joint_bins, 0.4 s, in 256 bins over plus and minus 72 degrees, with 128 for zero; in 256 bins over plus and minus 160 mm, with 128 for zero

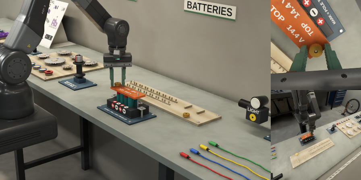R joints 0 35 101 0 44 -57, 480 -62 107, 0 0 -100, -85 53 0, 33. Torso joints 503. Camera -532 -1463 693, 58 74 -34, 79 -62 1

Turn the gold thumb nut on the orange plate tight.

128 128 128 127 128 45 76 128
